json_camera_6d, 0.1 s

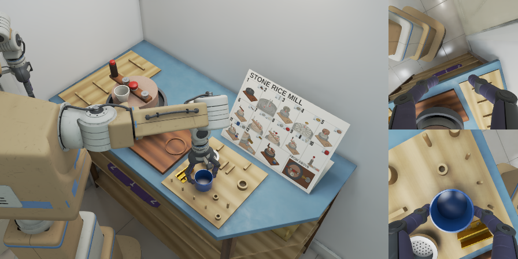R 31 178 1395, 7 78 62, -94 25 -21, 64, tips 0 -43 146, 0 37 146. L -589 -129 1382, 0 64 77, -45 -68 57, 50, tips 0 34 146, 0 -33 147. Base. Camera 1229, 0 -64 -77
{"right": {"position": [0.031, 0.178, 1.395], "rotation": [0.323, 0.572, -0.754, -0.944, 0.250, -0.214], "gripper": 0.064, "thumb": [0.000, -0.043, 0.146], "index": [0.000, 0.037, 0.146]}, "left": {"position": [-0.589, -0.129, 1.382], "rotation": [-0.892, 0.348, -0.289, -0.452, -0.683, 0.573], "gripper": 0.050, "thumb": [0.000, 0.034, 0.146], "index": [0.000, -0.033, 0.147]}, "base": [0.000, 0.000, 0.000]}

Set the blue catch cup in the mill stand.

{"right": {"position": [0.031, 0.178, 1.395], "rotation": [0.323, 0.572, -0.754, -0.944, 0.250, -0.215], "gripper": 0.049, "thumb": [0.000, -0.030, 0.144], "index": [0.000, 0.020, 0.144]}, "left": {"position": [-0.589, -0.129, 1.382], "rotation": [-0.892, 0.348, -0.289, -0.453, -0.682, 0.574], "gripper": 0.050, "thumb": [0.000, 0.034, 0.146], "index": [0.000, -0.033, 0.147]}, "base": [0.000, 0.000, 0.000]}
